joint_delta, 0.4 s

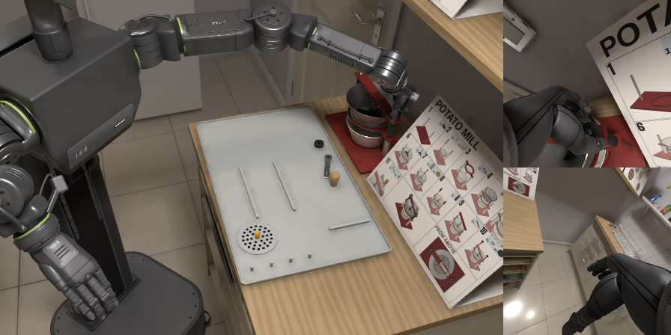R joints 154 87 -131 137 80 -79 51, 401 -299 318, 0 0 -100, 100 0 0, 81, tips 13 -10 103, 18 89 104, 3 90 105, -11 90 102, -24 88 86. L joints 96 49 -113 45 69 -71 83, 609 576 182, 0 0 -100, -19 -98 0, 43, tips 15 -10 104, 17 -66 106, 3 -66 105, -11 -67 102, -23 -69 92. Torso joints 775. Base. Camera 848 -521 1012, -38 60 -70, 84 54 0

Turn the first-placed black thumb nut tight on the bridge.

R498498499498499502500500 L534550463592492493540498t497498500i500500500m501501500r500500500l500500500 B500500500
